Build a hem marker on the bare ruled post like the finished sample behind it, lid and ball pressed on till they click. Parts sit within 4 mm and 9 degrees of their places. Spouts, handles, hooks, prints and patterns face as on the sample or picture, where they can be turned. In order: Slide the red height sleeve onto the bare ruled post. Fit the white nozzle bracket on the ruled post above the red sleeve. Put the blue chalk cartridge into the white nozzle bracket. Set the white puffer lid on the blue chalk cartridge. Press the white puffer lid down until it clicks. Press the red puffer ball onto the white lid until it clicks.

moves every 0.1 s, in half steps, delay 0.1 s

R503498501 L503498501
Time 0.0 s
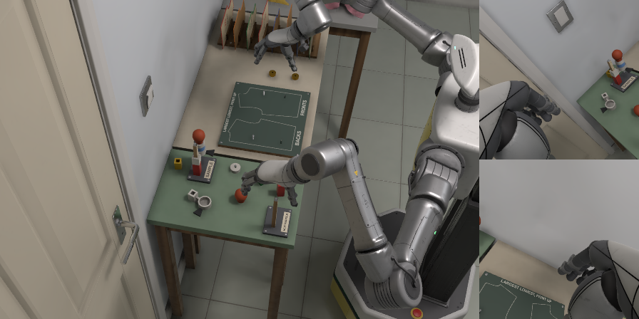C552 R533817594500600500408500539104t509490633i525612635m507613635r489613631e609790650 L524798456500600500592500460104t509510633i525388635m506387635r489387631e592803395

hold
Rr500489501
Rr499455493
Ri501500500r499437468
Rr500447443
Rr500476450
Rr501496473
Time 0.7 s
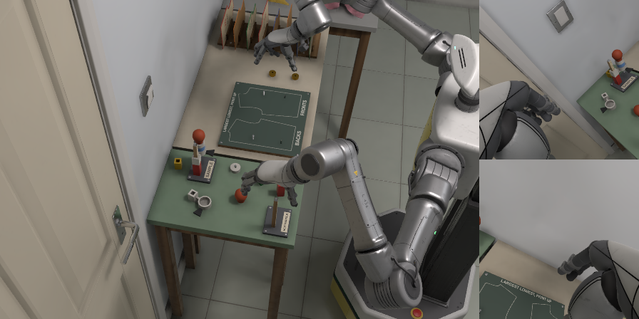C552 R533817594500600500408500539104t509490633i526612635m507613635r488544587e609790650 L524798456500600500592500460104t509510633i525388635m506387635r489387631e592803395

hold
hold
Rr501500499 B500503500
B500512500
B499524500
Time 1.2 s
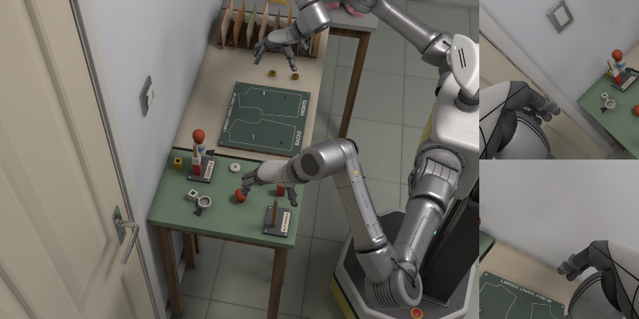C552 R533817594500600500408500539104t509490633i526612635m507613635r489543572e609790648 L524797456500600500592500460104t509510633i525388635m506387635r489387631e591803393

B498535501
L501502490 B498545501
B498552501
B498557501
B498560501
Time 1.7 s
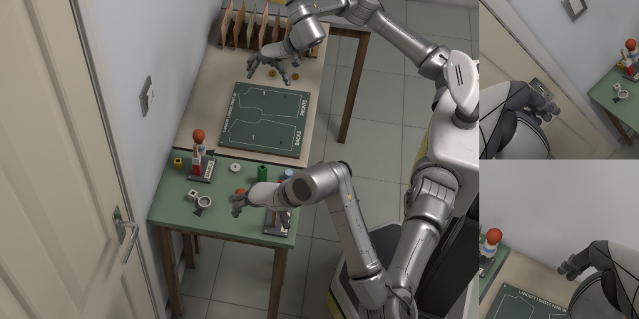C552 R525817572500600500408500539104t509490633i526612635m507613635r490543571e599790625 L516798434500600500592500461104t509510633i525388635m506387635r489387631e583804370

B498560501
B498557501
B498551501
B498545501
B498535500
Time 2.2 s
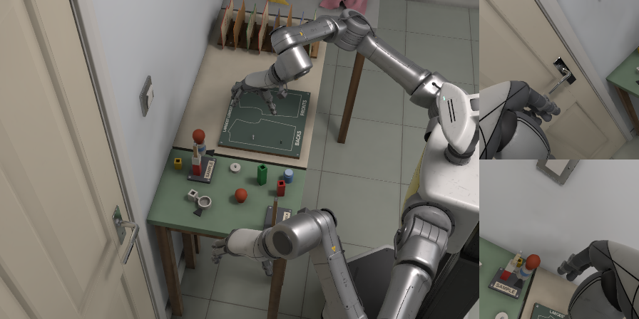C552 R513817542500600500408500539104t509490633i526612635m507613635r490543571e589790597 L505798404500600500592500461104t509510633i525388635m506387635r489387631e573803342

B499524500
B500513500
hold
hold
hold
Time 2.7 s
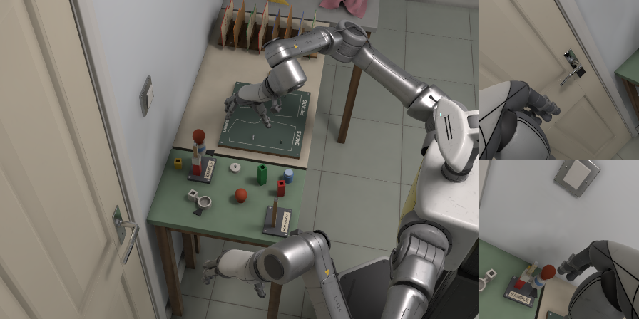C552 R510817535500600500408500539104t509490633i526612635m507613635r490543571e586790591 L502798397500600500592500461104t509510633i525388635m506387635r489387631e571803336

hold
hold
hold
hold
hold
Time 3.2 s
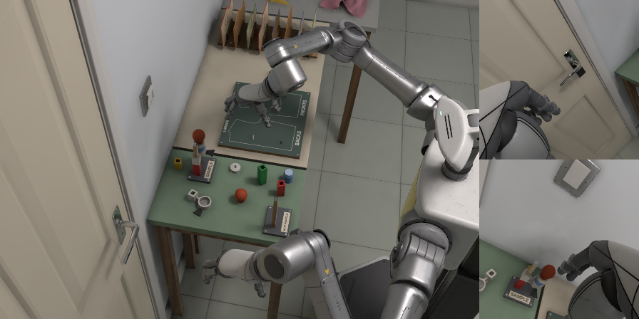C552 R510817534500600500408500539104t509490633i526612635m507613635r490543571e586790591 L502798396500600500592500461104t509510633i525388635m506387635r489387631e570803336

hold
R506502499t500502501i500499500
R523524496497494502500t501506501i500496501m500496500
R541550491492488507500t501509501i500493500m500493500
R555570490489482509500t502510500i500491500m500490500
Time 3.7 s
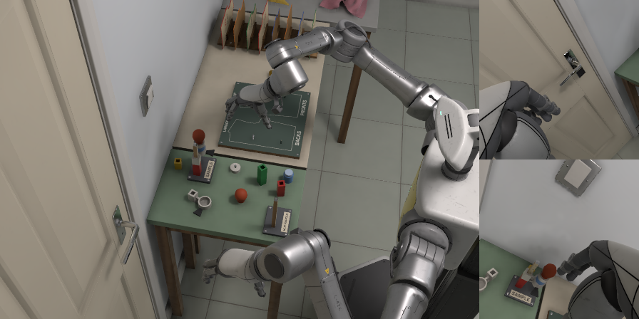C552 R513821534499600499407500536101t509493634i526609636m507610635r490543571e589794595 L502798396500600500592500461104t509510633i525388635m506387635r489387631e570803336

R562582486486478511500t501507500i500490500m500489500
R563590481483474510500i500490500m500489500
R559592478480472510500t500502499i500489500m500489500
R557594478479472508500t501506500i500489500m500490500
R553596480479472508500t501509500i500489500m500489500
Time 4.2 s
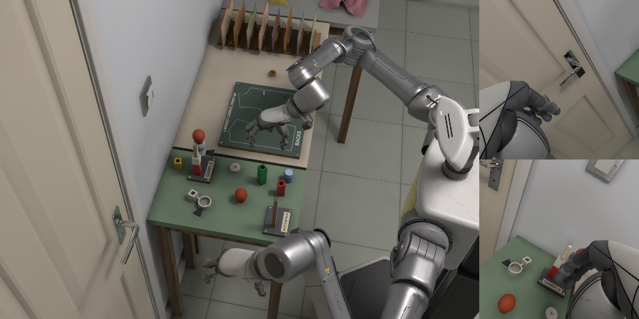C552 R528844528491598483401493515073t511503634i526592636m506593635r490543571e602815609 L502798397500600500592500461104t509510633i525388635m506387635r489387631e570803336

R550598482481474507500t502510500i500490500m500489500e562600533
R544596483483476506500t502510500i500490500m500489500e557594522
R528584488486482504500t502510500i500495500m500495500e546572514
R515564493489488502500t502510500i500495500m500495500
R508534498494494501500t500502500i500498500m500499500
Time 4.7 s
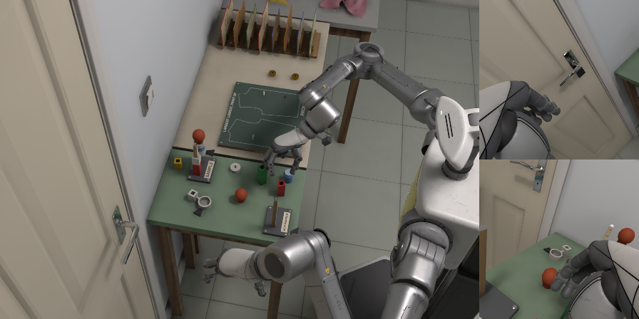C552 R538869523491594467401489496044t513518634i526578636m506579635r490543571e615835615 L502798397500600500592500461104t509510633i525388635m506387635r489387631e570804336

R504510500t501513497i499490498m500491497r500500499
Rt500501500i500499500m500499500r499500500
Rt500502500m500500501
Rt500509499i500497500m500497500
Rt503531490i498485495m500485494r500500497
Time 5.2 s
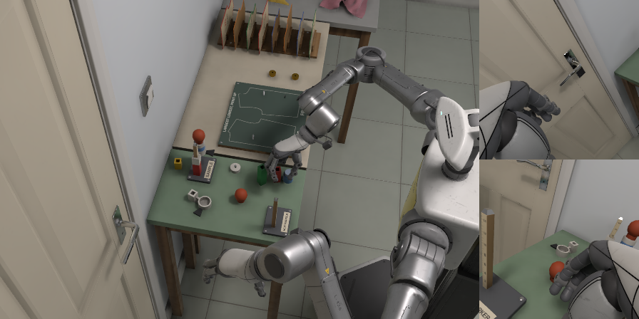C552 R539872522491593465401488494034t514525634i526575635m506575635r489543571e616836615 L502798397500600500592500461104t509510633i525388635m506387635r489387631e570803336

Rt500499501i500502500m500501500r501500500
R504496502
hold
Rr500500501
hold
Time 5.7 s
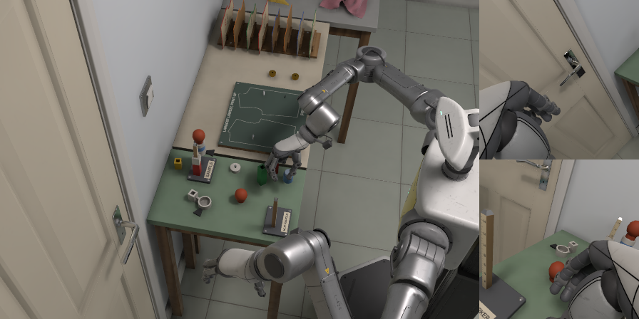C552 R539871523491593465401488494032t515527634i525575635m506575635r490543571e616836615 L502798397500600500592500461104t509510633i525388635m506387635r489387631e570803336

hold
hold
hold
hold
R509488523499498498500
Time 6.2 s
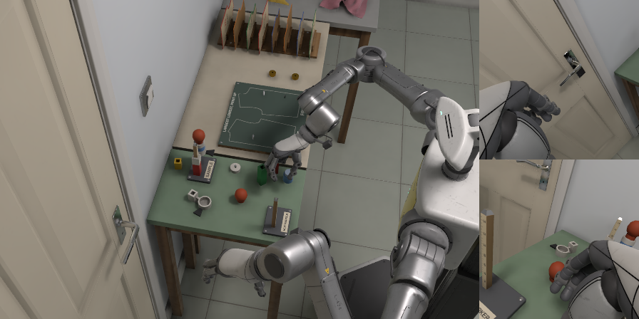C552 R539871523491593465401488494033t514526635i526575635m506575635r489543571e616836615 L502798397500600500592500461104t509510633i525388635m506387635r489387631e570803336

R513478546500494496500
R508480568500486493500
R495490578502478487500
R477504574501476486500
R464516561500480488500
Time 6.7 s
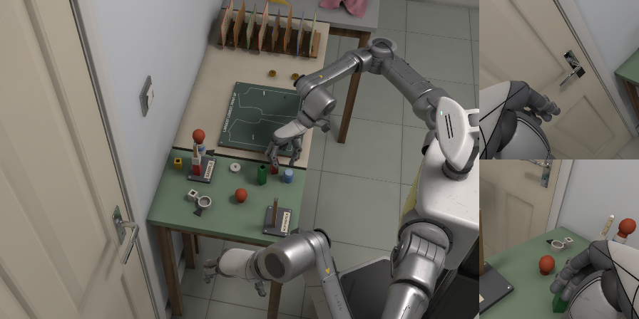C552 R539868538502594466402496482033t514526635i526575635m506575635r489543571e625830620 L502797397500600500592500461104t509510633i525388635m506387635r489387631e570803336

R470522539501488495500
R484518519
R495510508
hold
R503498501500500500500
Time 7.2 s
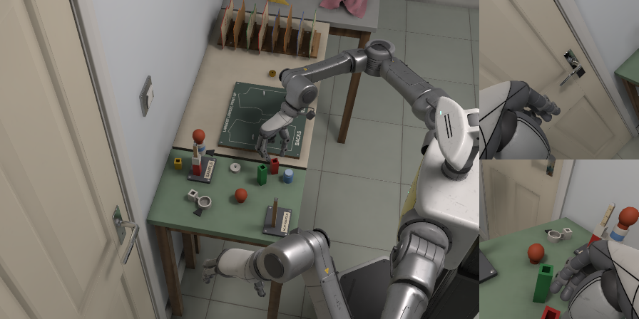C552 R534872545509594467403500475033t514526635i526575635m506575635r489543571e624833619 L502798397500600500592500461104t509510633i525388635m506387635r489387631e570804336

R503498501
hold
R503502501
R503512501
R503522501
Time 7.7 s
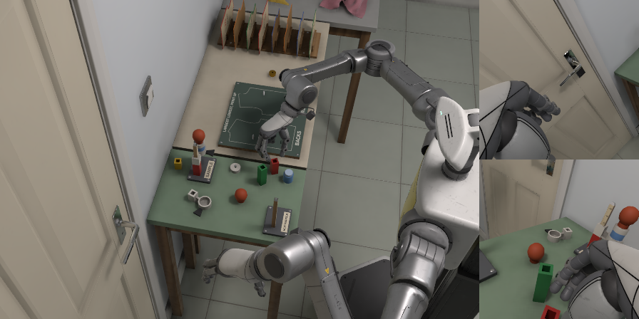C552 R534874545509594467403500475033t514526635i526575635m506575635r489543571e624833619 L502798397500600500592500461104t509510633i525388635m506387635r489387631e570803336

R503530501
R503534501501500502500t501504500i500499500m500499500
R503530501t501507500i500495500m500495500
R503520501t501507500
R503510501t501506500i500495500m500495500
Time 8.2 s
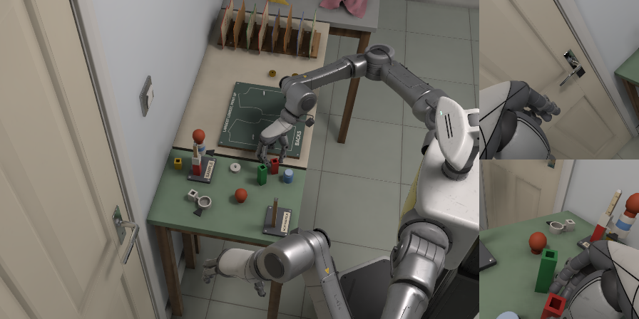C552 R534881545509594467403500475023t515532635i526572635m506571635r489543571e625837618 L502798397500600500592500461104t509510633i525388635m506387635r489387631e570803336

R503506501t501505500i500495500m500495500
Rt500500499i500495500m501500500
Rt501510497i499496499m500496499r500500499
Rt502521493i498492497m500492496r500500497
Rt503530488i498488495m499487494
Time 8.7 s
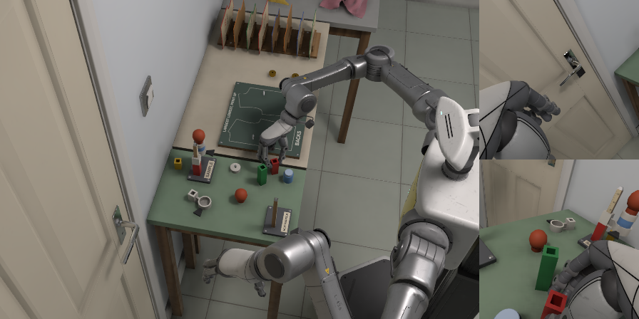C552 R534882545508594467403500475018t516534634i525569636m507569635r489543570e625838618 L502798397500600500592500461104t509510633i525388635m506387635r489387631e570804336

Rt503528489r500500497
Rt503527490i498486496r500500497
R502480499t503526490m499487495r500500497
R502450499t503527490r500500497
R506424487500502500500t503527489i499486495r500501497
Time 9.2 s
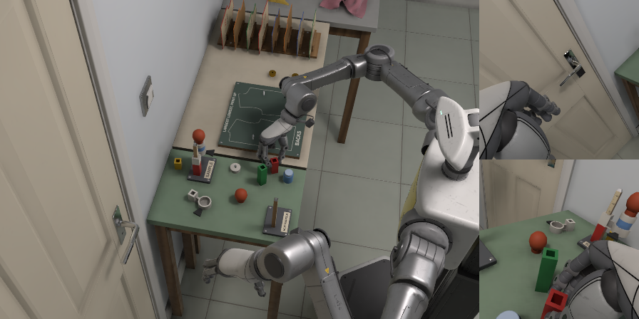C552 R534878545508594467403500475017t516535634i525569636m506569635r489543565e624835619 L502798397500600500592500461104t509510633i525388635m506387635r489387631e570803336

R513408467500506500500t502527489r500501497
R517404448500512500500t502527489r500501497
R519410435500520500500t502527489
R517418424500528500500t502527489r500501498
R512422416500532500500t502527489
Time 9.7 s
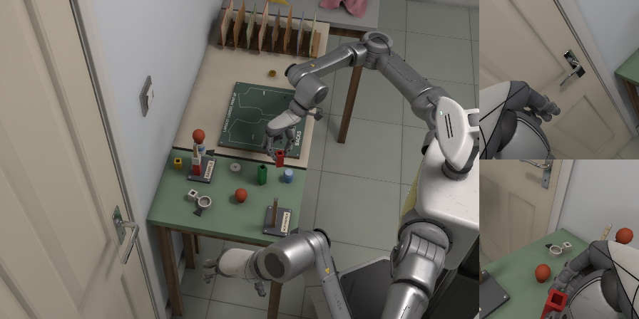C552 R537854530503594466401500490017t516536634i526569635m506569635r489545561e616820617 L502798397500600500592500461104t509510633i525388635m506387635r489387631e570803336

R506428410500532500500t502527489m500487494r499502499
R503434405500532500500t502526489
R497442402500530500500t502526489
R490448401500524500500t502526490
R482462404500516500500t502527490
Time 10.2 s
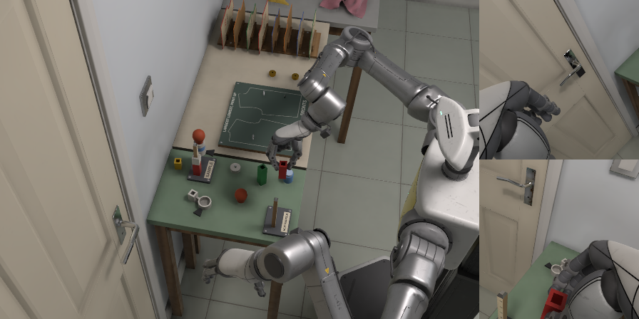C552 R536838505494594467401500517017t516535634i526569635m507569635r488547560e591804599 L502798397500600500592500461104t509510633i525388635m506387635r489387631e571803336

R476478409t502527490
R478496432t502527490
R487514463t502527490
R497518488t502527490
R502510499t502527490
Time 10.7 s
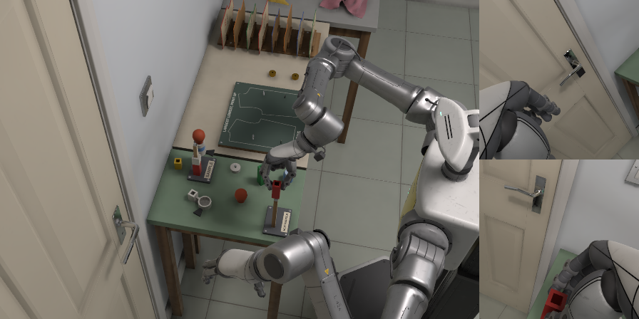C552 R531838489493594467402500520017t516535634i526568635m507569635r488547560e579802585 L502798397500600500592500461104t509510633i525388635m506387635r489387631e571803336

R504500502498500501500t502527490
R503498501t502527490
Rt502527490
R504502502t502527490
R507506503499502503500t502527490
